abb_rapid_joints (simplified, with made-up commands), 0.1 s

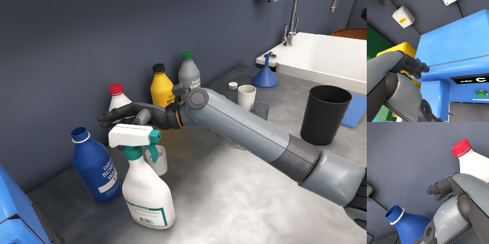R joints 15 38 23 79 79 -42 34, 683 -509 170, 66 72 -21, 74 -67 0, 96, tips 17 -13 122, 29 106 123, 6 107 125, -18 107 121. L joints 103 32 -66 72 -110 86 -119, 600 -91 337, 0 0 -100, -100 0 0, 96, tips 17 13 122, 29 -106 123, 6 -107 125, -18 -107 121. Torso joints 702. Camera 402 -146 492, 23 -77 -60, -97 -21 -9
T_ROB_R: MoveAbsJ [15.5,37.5,23.0,78.7,79.2,-41.8,33.8], v10, fine, tool0;
T_ROB_R: g_MoveTo 96.0;
T_ROB_R: Set_thumb [16.8,-12.7,121.9];
T_ROB_R: Set_index [29.1,106.0,123.5];
T_ROB_R: Set_middle [5.6,107.0,124.6];
T_ROB_R: Set_ring [-18.0,106.8,121.1];
T_ROB_L: MoveAbsJ [102.6,31.8,-66.0,71.7,-110.3,86.5,-119.3], v10, fine, tool0;
T_ROB_L: g_MoveTo 96.0;
T_ROB_L: Set_thumb [16.8,12.6,122.0];
T_ROB_L: Set_index [29.1,-106.0,123.5];
T_ROB_L: Set_middle [5.6,-106.9,124.6];
T_ROB_L: Set_ring [-18.0,-107.0,121.0];
Set_torso [702.1];

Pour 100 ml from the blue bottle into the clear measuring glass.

T_ROB_R: MoveAbsJ [15.5,37.6,23.0,78.8,79.1,-41.8,33.9], v10, fine, tool0;
T_ROB_R: Set_index [29.1,105.9,123.5];
